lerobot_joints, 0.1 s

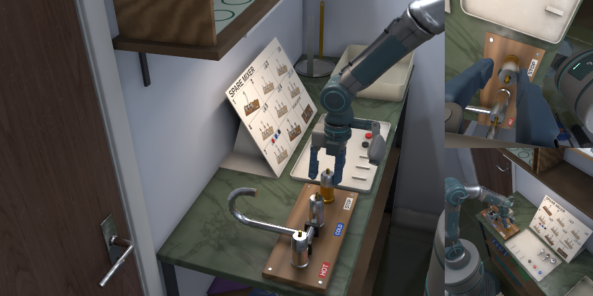R joints -28 14 126 0 41 -92, 389 193 94, 0 0 -100, -86 -51 1, 47. Torso joints 142. Base. Camera -363 1015 924, 70 -45 -55, -58 -81 -8
{"j1.pos": -28.3, "j2.pos": 13.6, "j3.pos": 126.0, "j4.pos": -0.1, "j5.pos": 40.5, "j6.pos": -92.1, "grip.pos": 52, "t1.pos": 141.7, "forward.pos": 0.0, "left.pos": 0.0, "turn_left.pos": 0.0}

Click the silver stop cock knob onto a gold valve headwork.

{"j1.pos": -28.2, "j2.pos": 12.7, "j3.pos": 125.7, "j4.pos": -0.1, "j5.pos": 41.7, "j6.pos": -92.2, "grip.pos": 52, "t1.pos": 141.7, "forward.pos": -0.1, "left.pos": 0.0, "turn_left.pos": 0.0}
